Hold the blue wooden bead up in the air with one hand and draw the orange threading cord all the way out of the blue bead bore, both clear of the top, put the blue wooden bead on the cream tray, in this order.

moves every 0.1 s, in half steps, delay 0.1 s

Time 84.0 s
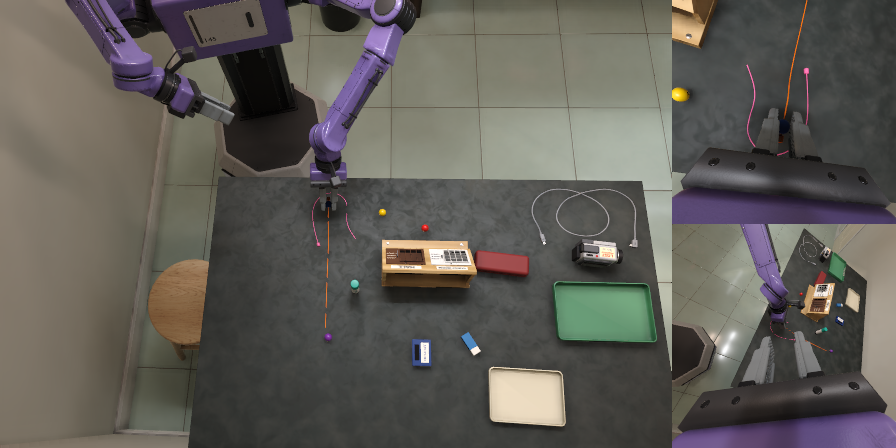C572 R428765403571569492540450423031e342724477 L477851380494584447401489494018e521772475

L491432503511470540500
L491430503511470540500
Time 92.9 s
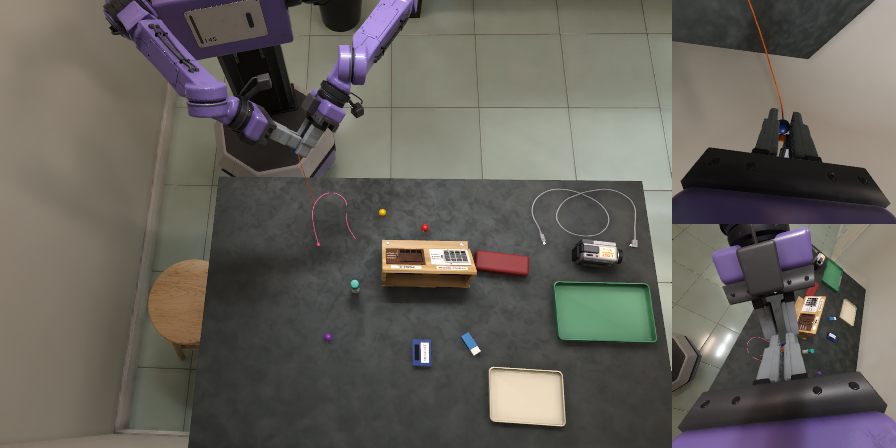C572 R466767387570571494543451424008e375742455 L466773383444549434543449426018e530765494

R464450512503506497500 L495548480
R447434512509514494500 L485562476
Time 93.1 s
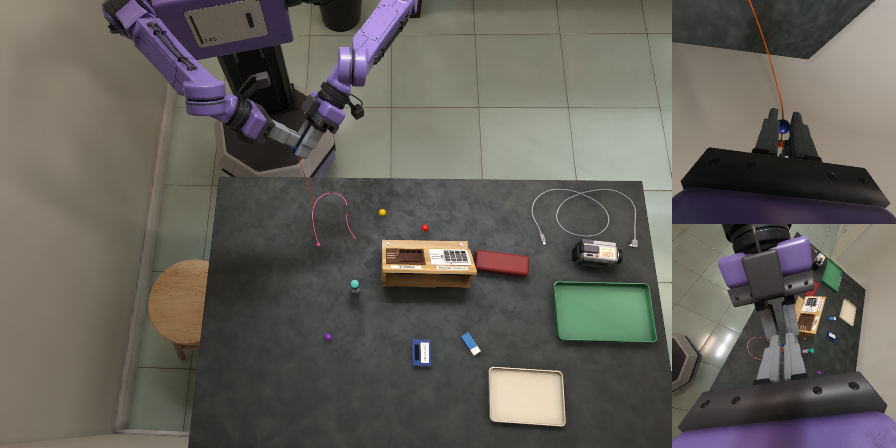C572 R465765388570571494543451424008e374741455 L466774382444549434543449426018e530765494

R429426504516524493500 L469570477500500497500
R417420497523532489500 L459570478500502497500
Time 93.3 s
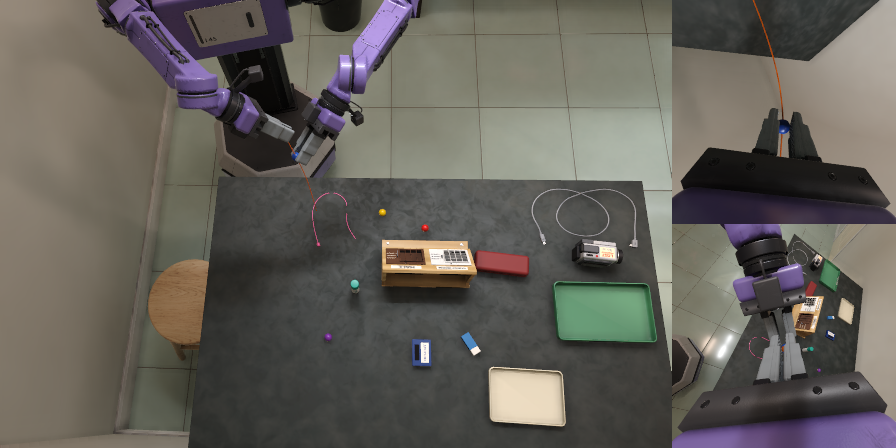C572 R462760389571570493540451422008e371738457 L465779380444550434543449425018e530766492

R408422488526536489500 L451568481500502497500
R404426484527536488500 L447566482500502497500
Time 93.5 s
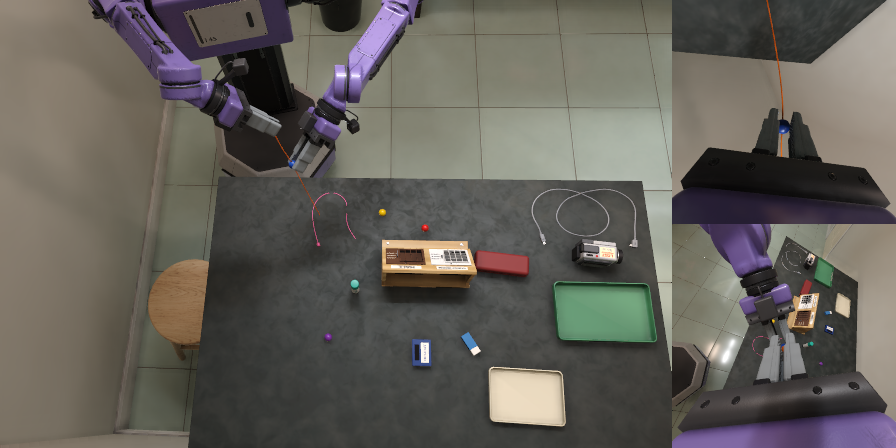C572 R456754389572569490532455417008e367734460 L462785378444550434543449425018e529766490

R403428483527538488500 L442564483499502496500
R403430483527538488500 L441564485
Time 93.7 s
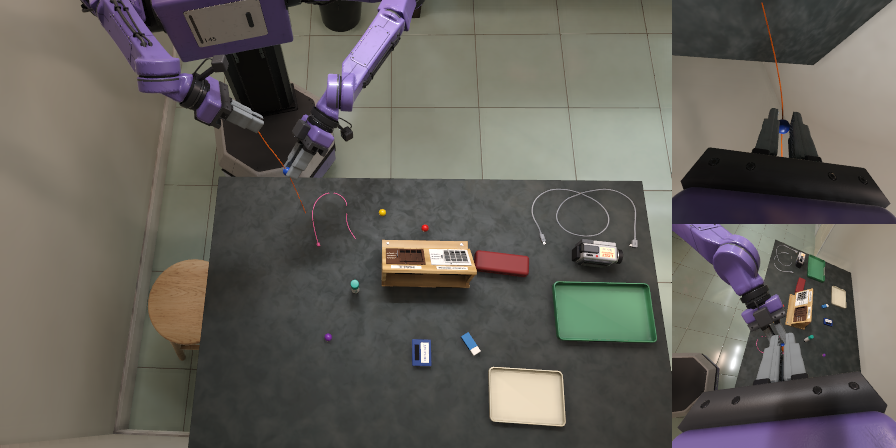C572 R448747387573567488521461410008e362732462 L458790377444550434542449425018e528767487

R401430481526538486500 L438560485499502496500
R400432480527538488500 L437560486
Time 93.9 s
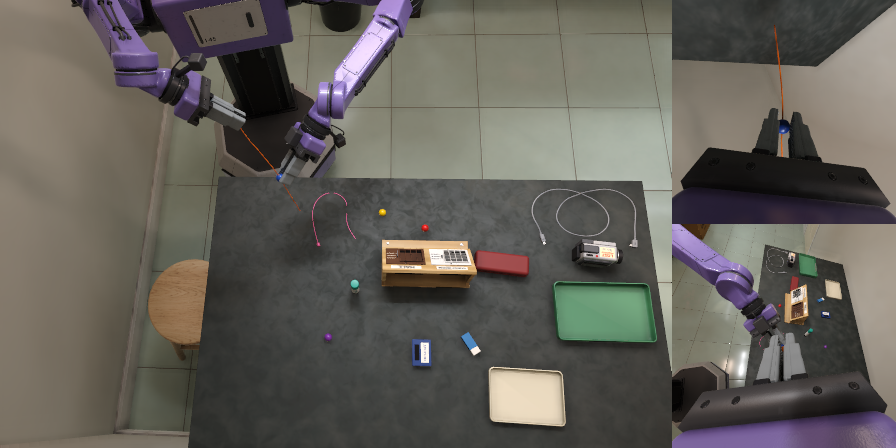C572 R440742386574565485509467406008e358730463 L453796375444551435541448425018e526767484

R400432477527538488500 L438560485500502497500
R400432477527538488500 L438560485500502497500
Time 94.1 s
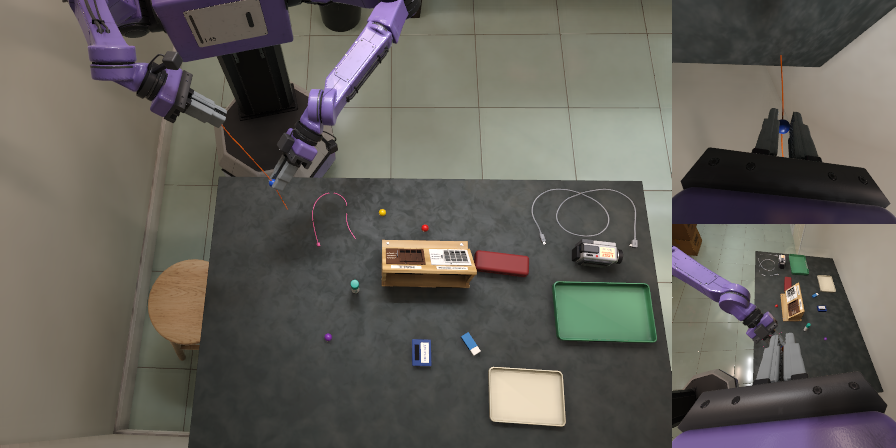C572 R432736384575564482498474403008e354729465 L448801374444552435540448425018e523766481

R404432478527538488500 L441560485500500497500e453482460
R406434480524538488500 L442560486499500496500e453486460
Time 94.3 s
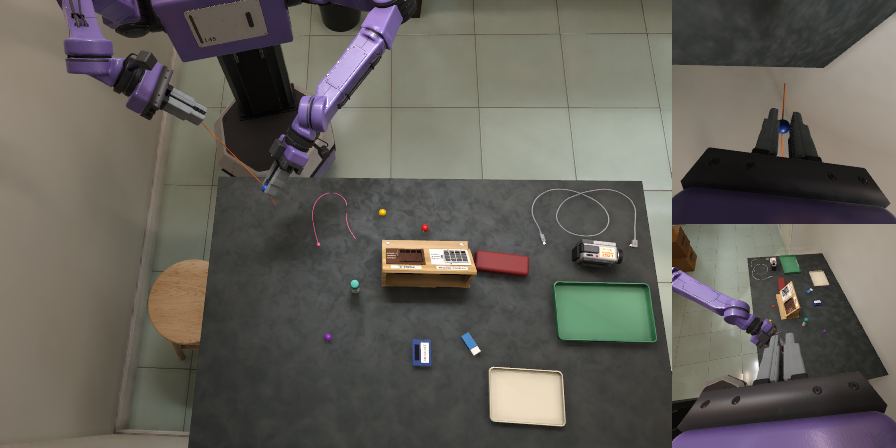C572 R423730382575563478487482402008e351729465 L443806373444552435539447424018e520766477

R415440484523534489500 L449554488e464504463
R428448489519528490500 L459546489500502497500e481530466
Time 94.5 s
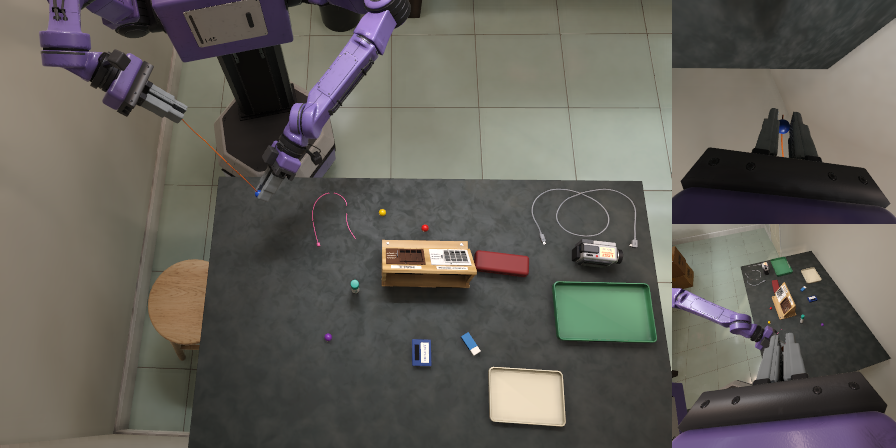C572 R415725380575562475475490404008e348729465 L438811371445552435538447424018e516765474

R455466494511518495500 L475530491e493534476
R479484495506510497500 Le499522487
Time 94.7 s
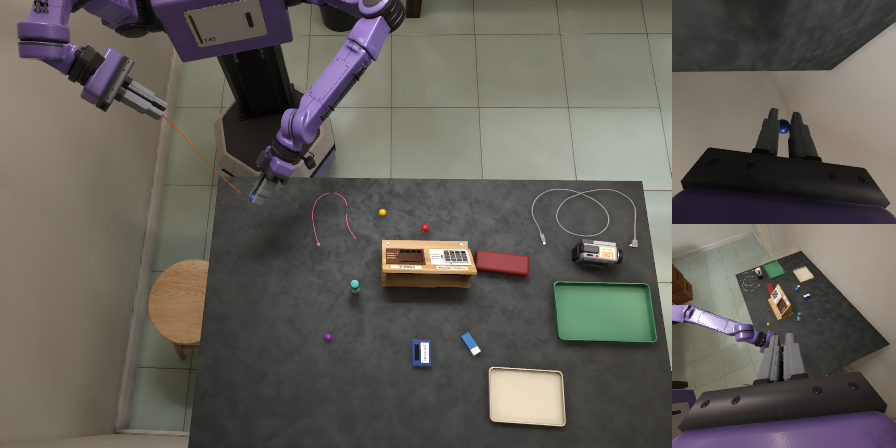C572 R408720379574561472467497406008e347729464 L434815371445553435537446424018e514766471

hold
hold
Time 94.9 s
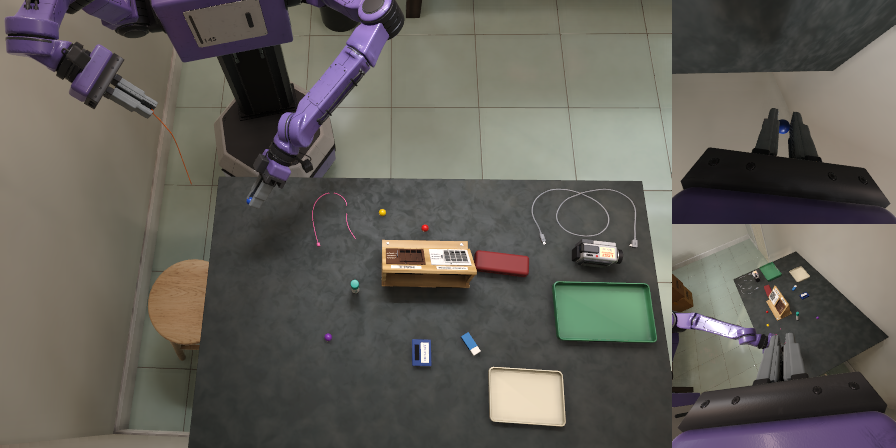C572 R406718379574561470463500407008e346729464 L432817370445553436537446424018e514769469

hold
L499500501
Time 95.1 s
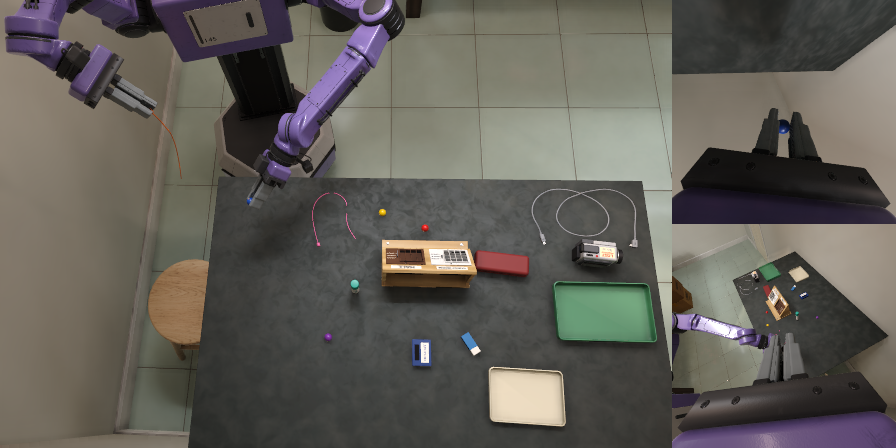C572 R406718379574561470462500407008e346729464 L433817370445553436537446424018e514769469

hold
hold
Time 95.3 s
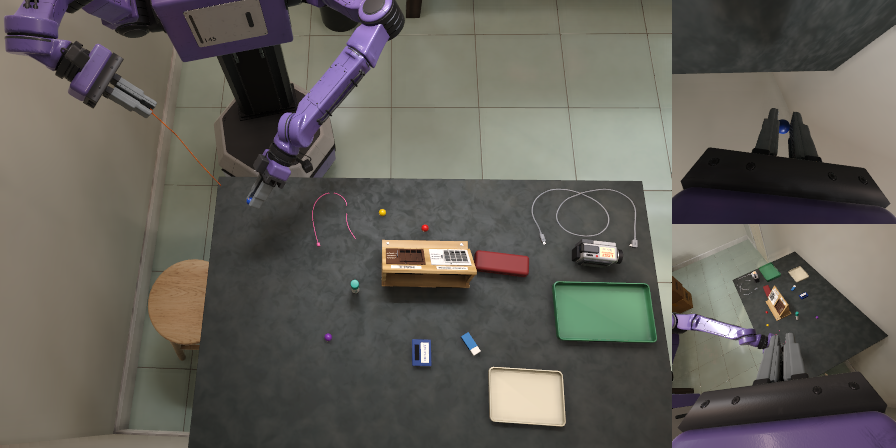C572 R406718379574561470462500407008e346729464 L432817370445553436537446424018e514769469

hold
hold
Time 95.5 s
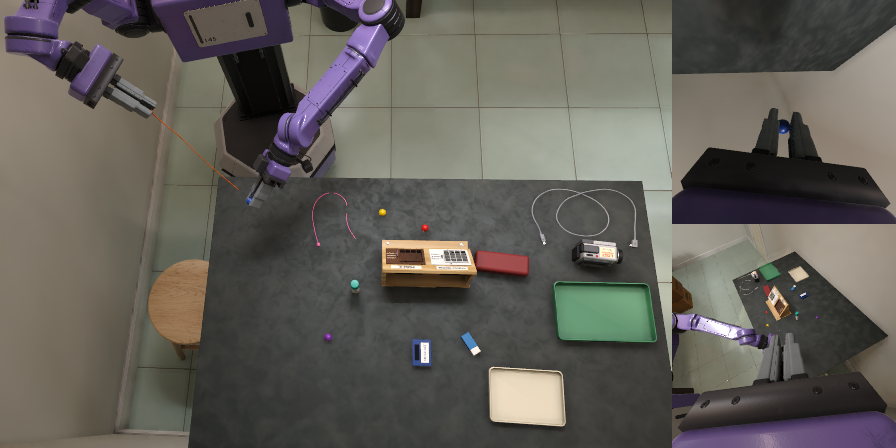C572 R406718379574561470462500407008e346729464 L432817370445553436537446424018e514769469

hold
hold
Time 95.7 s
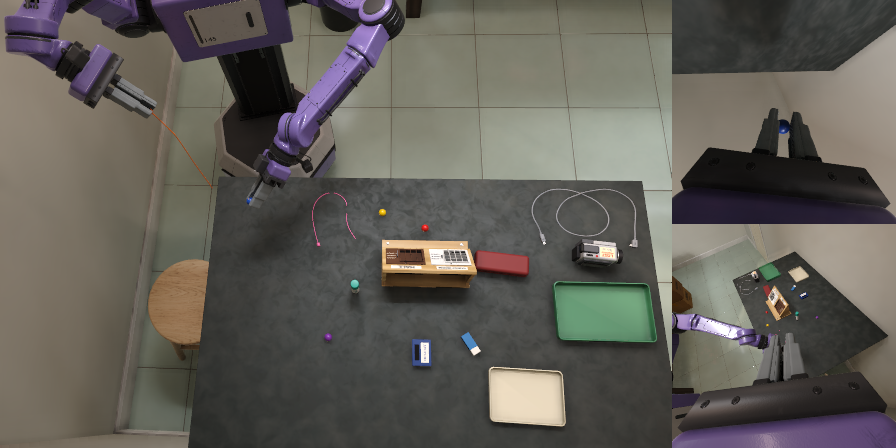C572 R406718379574561470462500407008e346729464 L432817370445553436537446424018e514769469

hold
hold
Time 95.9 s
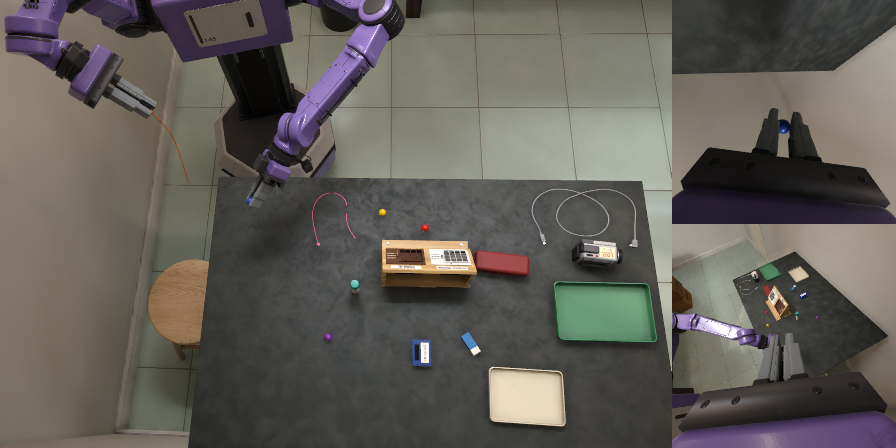C572 R406718379574561470462500407008e346729464 L432817370445553436537446424018e514769469

hold
hold
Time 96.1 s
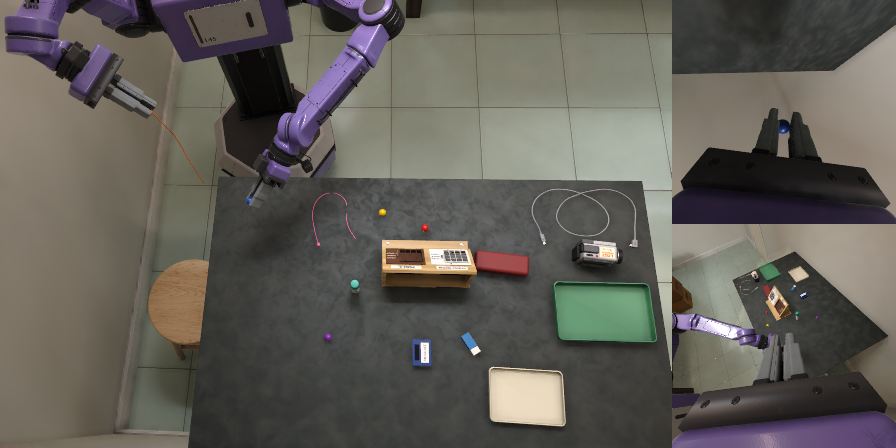C572 R406718379574561470462500407008e346729464 L432817370445553436537446424018e514769469

hold
hold
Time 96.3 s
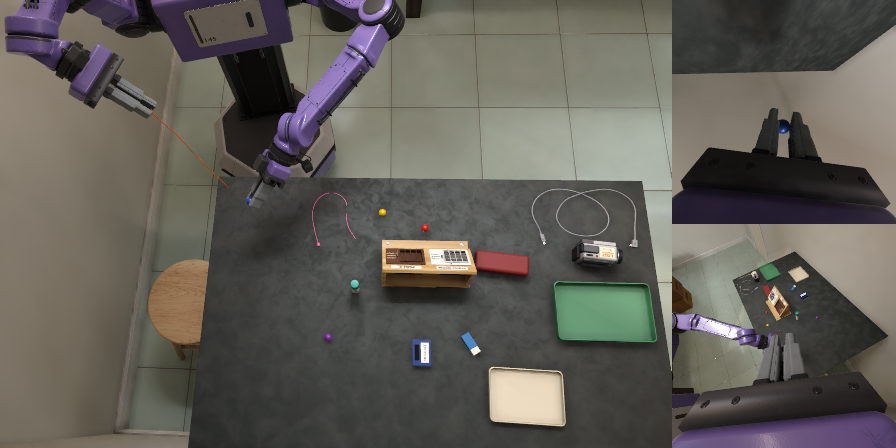C572 R406718379574561470462500407008e346729464 L432817370445553436537446424018e514769469

hold
hold
